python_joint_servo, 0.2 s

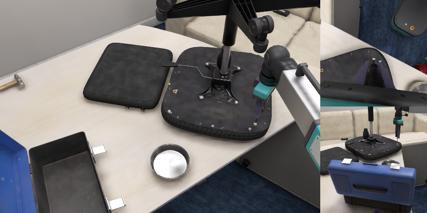R joints 24 88 173 0 -87 -43, 684 -280 149, 0 0 -100, -33 94 0, 32. Torso joints 685. Camera 239 413 1070, 56 -33 -76, -54 -84 -3
arm.servo_j([0.416, 1.530, 0.173, -0.001, -1.525, -0.750])
arm.gripper.move(0.032)
torso.move(0.685)

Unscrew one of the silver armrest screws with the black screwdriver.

arm.servo_j([0.416, 1.530, 0.174, -0.001, -1.530, -0.348])
arm.gripper.move(0.000)
